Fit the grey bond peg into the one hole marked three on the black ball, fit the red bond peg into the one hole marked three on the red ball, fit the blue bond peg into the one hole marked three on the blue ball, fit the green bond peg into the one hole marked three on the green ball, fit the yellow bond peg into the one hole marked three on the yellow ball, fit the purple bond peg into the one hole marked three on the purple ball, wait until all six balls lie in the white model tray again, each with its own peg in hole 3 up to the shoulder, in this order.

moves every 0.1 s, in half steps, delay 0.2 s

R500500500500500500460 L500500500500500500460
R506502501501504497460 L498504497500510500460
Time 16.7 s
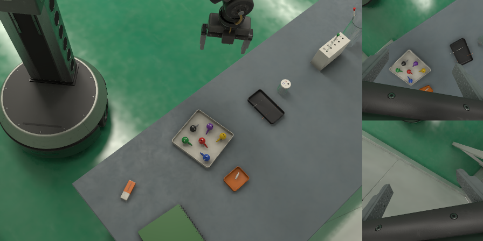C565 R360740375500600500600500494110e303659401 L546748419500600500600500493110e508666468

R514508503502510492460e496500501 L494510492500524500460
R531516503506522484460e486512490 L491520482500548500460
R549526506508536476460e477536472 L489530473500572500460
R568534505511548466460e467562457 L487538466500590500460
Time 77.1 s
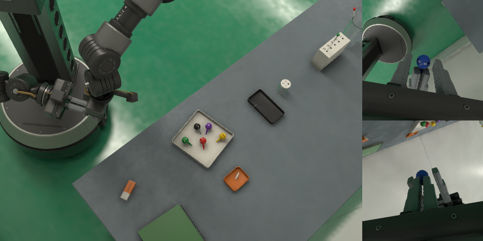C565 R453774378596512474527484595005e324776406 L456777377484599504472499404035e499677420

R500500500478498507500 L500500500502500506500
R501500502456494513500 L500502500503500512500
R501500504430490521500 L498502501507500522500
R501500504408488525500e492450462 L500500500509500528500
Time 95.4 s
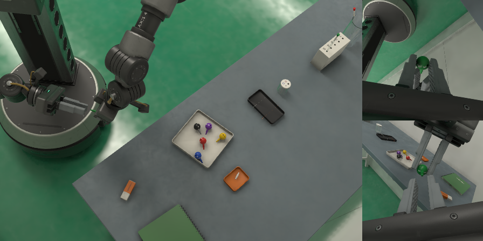C565 R447775379597511476488437423018e322742388 L456777377457590510466495406022e505683425

R526502495
R523502494
R518502495
R512500497
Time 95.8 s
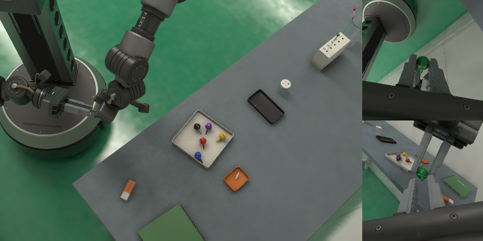C565 R451776378597509477488437423018e325744389 L456777377457590510466495406022e505683425

R506500498
hold
hold
R498500501500500500482
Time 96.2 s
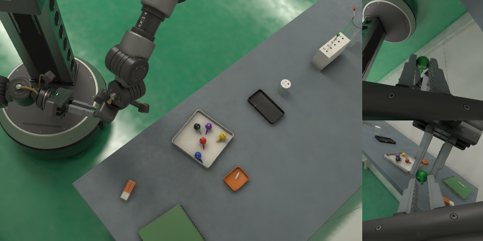C565 R453776377597509477488437423018e328744390 L456777377457590510466495406022e505683425

hold
hold
hold
hold
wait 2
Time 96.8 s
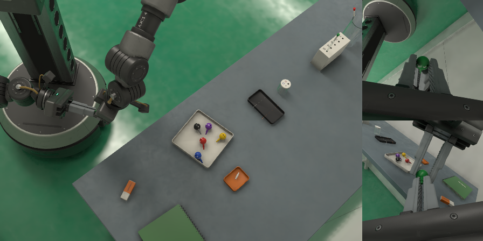C565 R453776377597509477488437423005e328745390 L456777377457590510466495406022e505683425

hold
L500500500500500500514
L500500500500500500513
hold
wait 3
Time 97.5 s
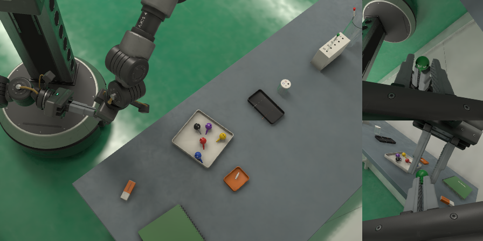C565 R453776378597509477488437423005e328745390 L456777377457590510466495406035e505683425

R500500500511502498500
R500500500529504493500 L498500501501500502500
R499500503553504486500 L498500501502498503500
R499500503580506480500 L497498499504496507500
